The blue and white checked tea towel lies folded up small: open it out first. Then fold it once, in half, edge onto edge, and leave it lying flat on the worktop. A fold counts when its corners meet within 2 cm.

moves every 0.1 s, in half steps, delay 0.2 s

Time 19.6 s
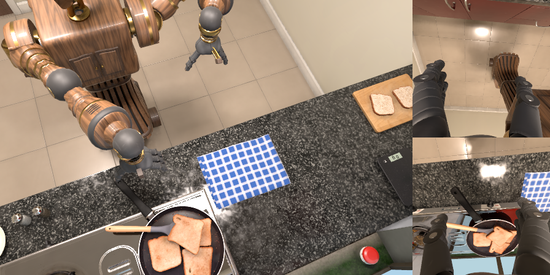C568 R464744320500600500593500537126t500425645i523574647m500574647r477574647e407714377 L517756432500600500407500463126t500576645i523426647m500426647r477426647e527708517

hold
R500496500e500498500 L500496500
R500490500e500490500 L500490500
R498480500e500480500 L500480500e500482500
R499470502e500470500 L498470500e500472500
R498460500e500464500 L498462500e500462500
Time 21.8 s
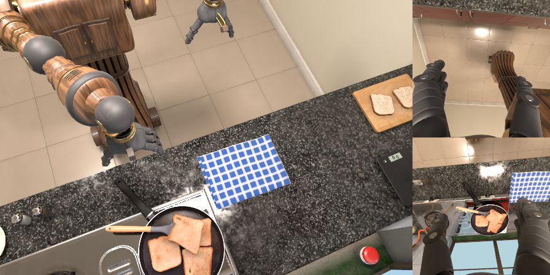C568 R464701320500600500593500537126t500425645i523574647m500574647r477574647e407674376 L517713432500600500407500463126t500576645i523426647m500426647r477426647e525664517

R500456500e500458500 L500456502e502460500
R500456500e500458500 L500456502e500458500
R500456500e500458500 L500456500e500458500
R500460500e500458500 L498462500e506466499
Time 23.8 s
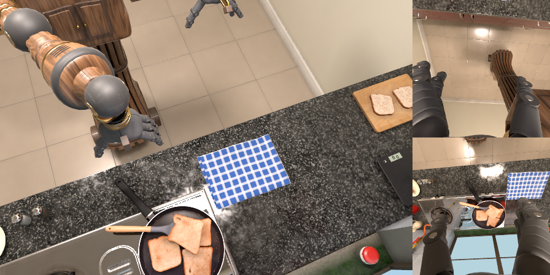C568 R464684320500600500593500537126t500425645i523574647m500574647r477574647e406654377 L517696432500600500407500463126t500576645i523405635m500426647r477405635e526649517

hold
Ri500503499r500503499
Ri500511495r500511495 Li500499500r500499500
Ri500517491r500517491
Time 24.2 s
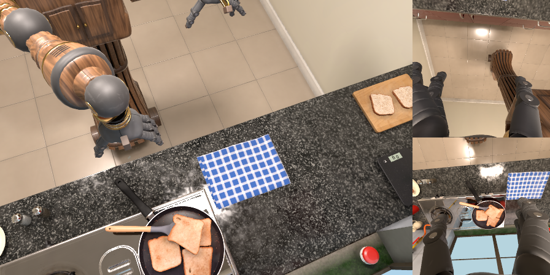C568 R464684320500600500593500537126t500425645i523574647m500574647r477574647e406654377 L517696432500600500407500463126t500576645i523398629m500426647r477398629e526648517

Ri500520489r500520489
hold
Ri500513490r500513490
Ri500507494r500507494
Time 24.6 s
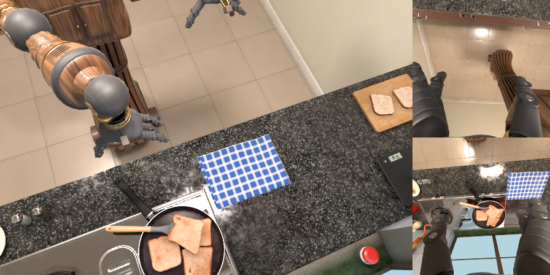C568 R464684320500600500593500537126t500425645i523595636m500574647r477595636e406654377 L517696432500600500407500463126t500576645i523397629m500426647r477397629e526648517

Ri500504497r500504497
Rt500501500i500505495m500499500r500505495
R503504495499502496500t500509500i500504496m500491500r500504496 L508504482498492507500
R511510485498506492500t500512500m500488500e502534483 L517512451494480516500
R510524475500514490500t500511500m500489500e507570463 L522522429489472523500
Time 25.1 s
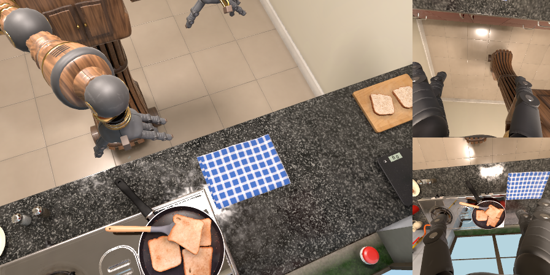C568 R464684320500600500593500537126t500424645i523600632m500573647r477600632e406654377 L517696432500600500407500463126t500576645i523398629m500426647r477398629e526648517

R504542464504522491500t500509499m500490499e500568465 L523528418488470526500
R500540457503530489500t500508499m500489499 L520534415488472526500
R499528455500536482500t500507500m500489500 L514540416486472526500
R493522454499538478500t500506500m500495500 L507546420484472529500
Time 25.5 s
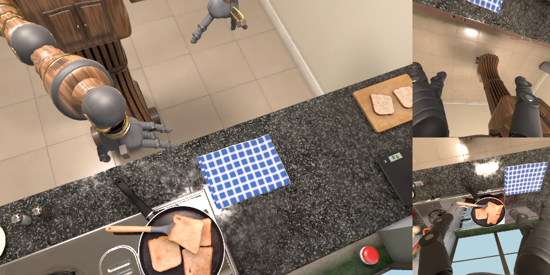C568 R466690314507600500597493524102t500438645i523602629m500558647r477602629e406666371 L522701416483598491419481445126t500576645i523398629m500426647r477398629e528642506

R489522455499540480500t500507500m500495500 L503550421483472531500
R485522456499542480500t500508500 L501554421479472534500
R481526457501542479500t500500501i500500501m500493500r500500501 L499556422478470534500
R475532459502540481500t500509501i500497503m500479499r500497503 L497554429478468534500
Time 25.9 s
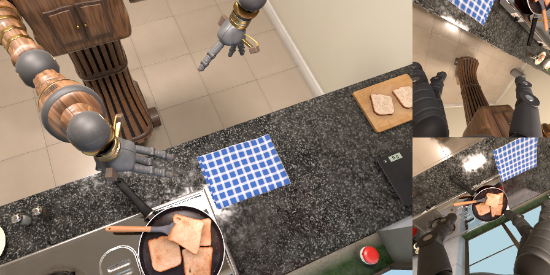C568 R465695305520598496598480499089t500444645i523602629m500551647r477602629e404678365 L523710400467592477436461434126t500576645i523398629m500426647r477398629e531642497

R470532462502540483500t500502499i500501500m500500501r500501500 L496550435478468534500
R465532467504542483500t500504499m500505500 L499546445478466534500
R465532474504540483500i500501499r500501499 L501542452478462534500
R473526484503528487500 L503528468484472527500
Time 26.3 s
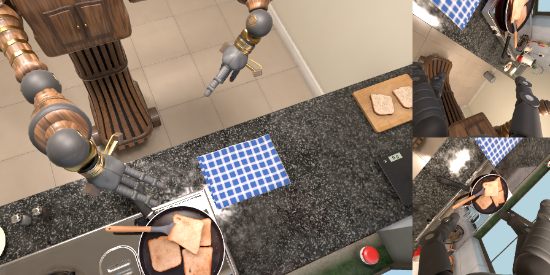C568 R459703294533593487587464465072t500450646i523602630m500540647r477602630e399698360 L523723382452573452469434431126t500576645i523398629m500426647r477398629e538653489

R490510494501512494500i500501499m500502500r500501499 L501512487493486512500
R500500500i500503498r500503498 L501500498
R499500502 L498498500498500499500
Ri500502498r500502498 L495496505
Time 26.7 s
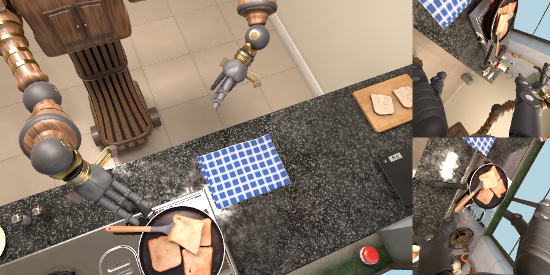C568 R455707291538591483576458450079t500450645i523600631m500548647r477600631e397705360 L523729376451561438491425434126t500576645i523398629m500426647r477398629e541659490

L497496503
R502498500
R503502497 L504502499
hold
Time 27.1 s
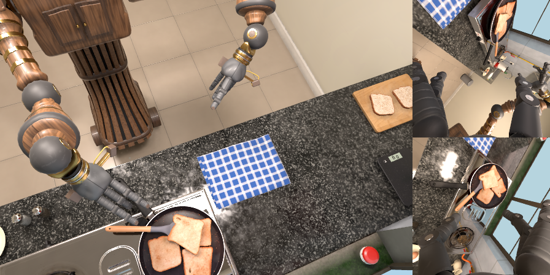C568 R455707291538591483576458450079t500451645i523603629m500548647r477603629e397704360 L523728376451560437491425435126t500576645i523398629m500426647r477398629e541660491

R500498502
hold
R495498503 L496498501
R492504500502504500500 L499502496499496504500
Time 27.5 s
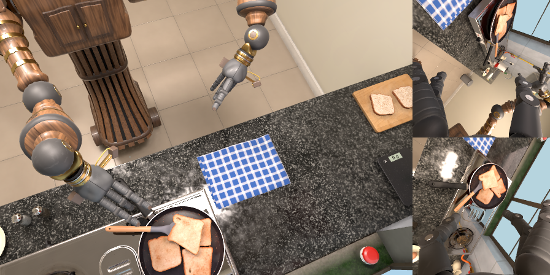C568 R456707290538591483576459450080t500451645i523603629m500548647r477603629e397704360 L523728376451560437491425435126t500576645i523398629m500426647r477398629e541660491

R479518489502520493500 L508516484492482516500
R465532482505534486500 L517528475486466526500
R457540484506540484500 L523532476484458529500
R454540491506540482500 L528530481484454529500
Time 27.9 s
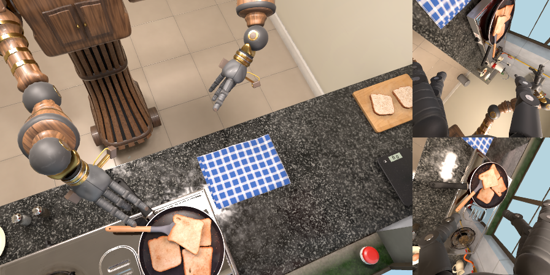C568 R453709290539590481572457445080t500451645i523603629m500548647r477603629e396708360 L524730374452556433499423437126t500576645i523398629m500426647r477398629e542663491

R451540493506538484500 L532532488489452530500
R453538495507536486500 L533530494490454527500e499600539
R460532497505532488500 L530526497493462522500e494590534
R467528502504526491500 L528520497495468520500e493562520
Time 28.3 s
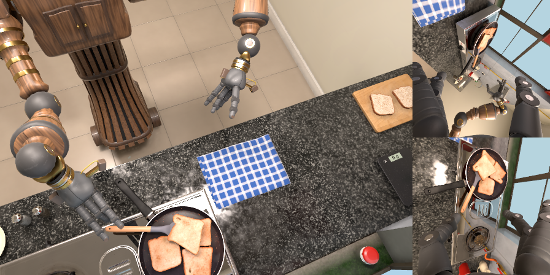C568 R442719287543586472543453423080t500451645i523603629m500548647r477603629e388726362 L531737369470537412540421453126t500576645i523398629m500426647r477398629e544686501

R470526503504524491500 L526518498497470519500e495538514
R468526504506522490500 L525522500498470519500
R468524504506522490500 L524522504500470518500
R468524506504522491500 L524522504500470518500e489548515
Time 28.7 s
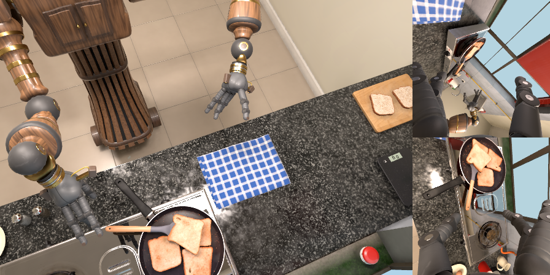C568 R435725287544583466522453415080t500451645i523603629m500548647r477603629e384736365 L538742368488530405562428469126t500576645i523398629m500426647r477398629e543698505

R473522507504520493500 L524518504500472516500e487562514
R479518507505516495500 L517516502501478514500e482566513
R482512509503512495500 L513514501501482514500
R482514509503512495500 L513516501501484514500
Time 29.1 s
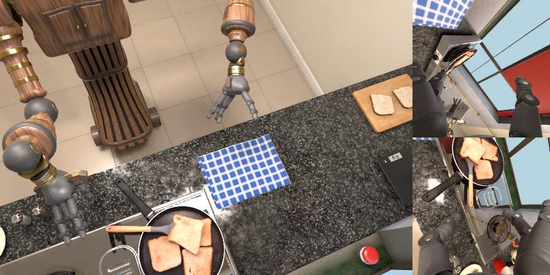C568 R429730288544582462506455411080t500451645i523603629m500548647r477603629e380742367 L544746369505530405576437484126t500576645i523398629m500426647r477398629e540710509

R479514505503514495500 L514516497503484512500
R470522505504518493500 L518520491504478517500
R462530513507526488500 L528528487505468528500
R458536521509532487500 L534534479509462535500
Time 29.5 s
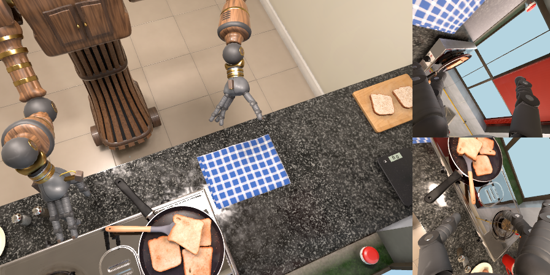C568 R425733289543581460496457410080t500451645i523603629m500548647r477603629e377746369 L547750369512532406583445492126t500576645i523398629m500426647r477398629e537720509

R454536524509532487500 L534536469511462538500
R456536523507530488500 L533536459513464538500
R460536522509530487500 L533536451517466537500
R461536524509530487500 L530532447521468536500
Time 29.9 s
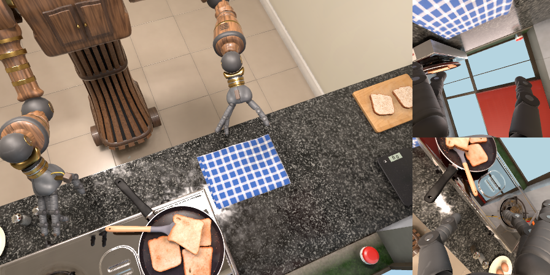C568 R416740293541579455472464411080t500451645i523603629m500548647r477603629e370755375 L554757365526543414594467512126t500576645i523398629m500426647r477398629e527744499

R461536526509530487500 L526530446523470536500
R462534528509530487500 L521526450525472533500
R464532528511530487500 L514520455526474531500
R462530530511528487500 L506512466529474528500
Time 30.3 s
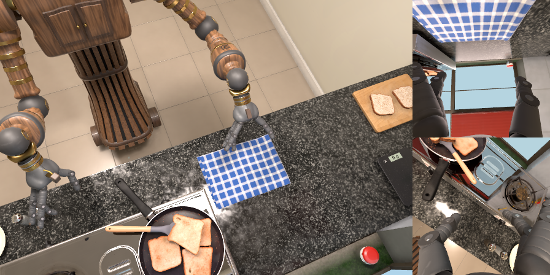C568 R407748298538579451449473418080t500451645i523603629m500548647r477603629e361763382 L561765353531563428594490532126t500576645i523398629m500426647r477398629e517758471

R464530529510528489500 L501508471531474527500
R469532524510528489500 L501504477531476525500
R472532521512528489500 L498500484530476521500
R472530519512528489500 L494496491531478517500
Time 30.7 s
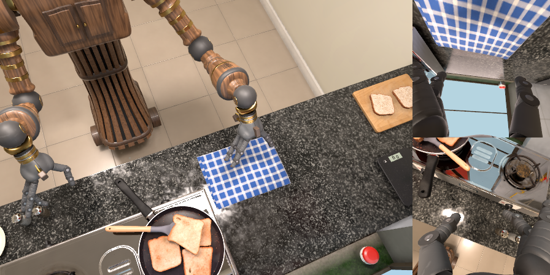C568 R398755305534579449430485430080t500451645i523603629m500548647r477603629e352769390 L562769345526582450587502549126t500576645i523398629m500426647r477398629e512755445

R471528517512528489500 L489490497530480515500
R476520512508522492500 L490488500523484511500
R487508505503510495500
R497502503 L498500500
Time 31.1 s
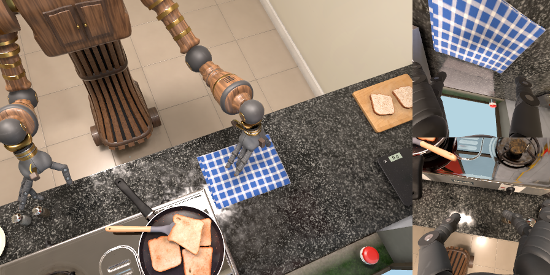C568 R392762309530581449416498447080t500451645i523603629m500548647r477603629e345772396 L561769343520595474577501564126t500576645i523398629m500426647r477398629e509745427

R500498502
hold
hold
hold
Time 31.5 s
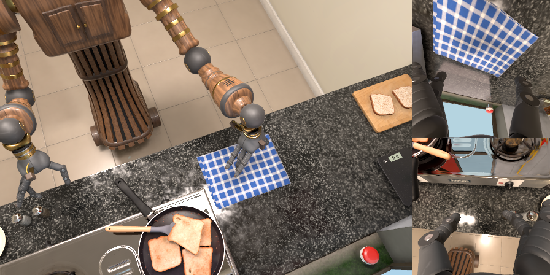C568 R391764309529581449413500450080t500451645i523603629m500548647r477603629e343773397 L561768343518596479575500566126t500576645i523398629m500426647r477398629e508743424

L499496502
hold
hold
L500500500
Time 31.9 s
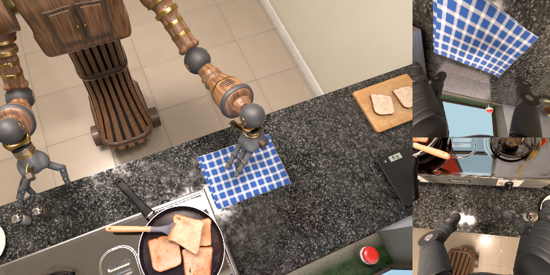C568 R391764309529581449413500450080t500451645i523603629m500548647r477603629e343773396 L560768343519596479575500566126t500576645i523398629m500426647r477398629e508743424

hold
L498504500
L498532500
R498500500 L497566497
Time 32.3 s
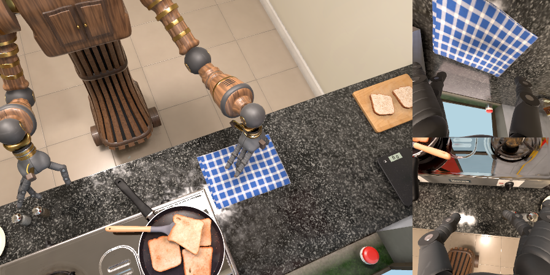C568 R391764309530581449413500450080t500451645i523603629m500548647r477603629e343773396 L561768343519596479575500566126t500576645i523398629m500426647r477398629e509743425

L499580494
L499580494
L498580499
L498574499
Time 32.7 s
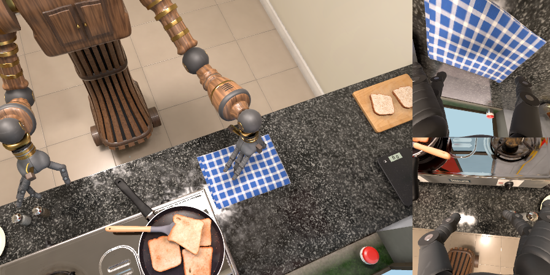C568 R391764309529581449413500450080t500451645i523603629m500548647r477603629e343773396 L560782342518596480575500566126t500576645i523398629m500426647r477398629e506747426

L498564500
L500554502
L502530500
L500508500
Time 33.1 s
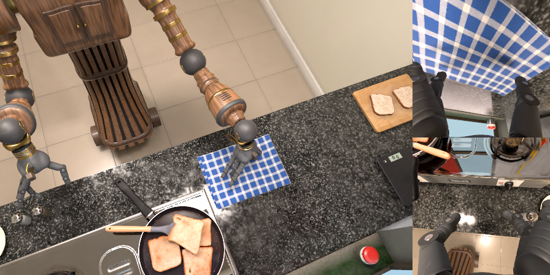C568 R391764309529581449413500450080t500451645i523603629m500548647r477603629e343773396 L560796342518596479575500566126t500576645i523398629m500426647r477398629e504749427

hold
hold
hold
L500504500
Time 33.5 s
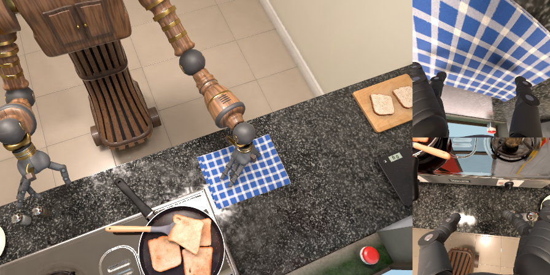C568 R391764309529581449413500450080t500451645i523603629m500548647r477603629e343773397 L560801342519596479575500566126t500576645i523398629m500426647r477398629e504749427

L500508500
L500510500
L499510502
R499498502 L499508502
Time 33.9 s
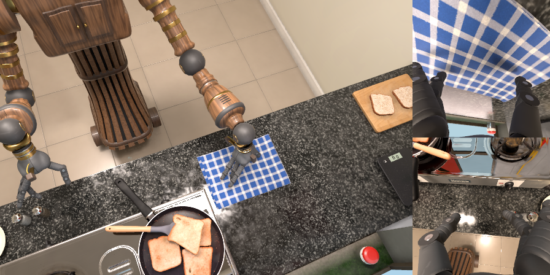C568 R391764309529581449413500450080t500451645i523603629m500548647r477603629e343773396 L560802342519596479575500566126t500576645i523398629m500426647r477398629e504749427

R502498500 L502510501
R503500497 L504512499
L502512500
L500510500
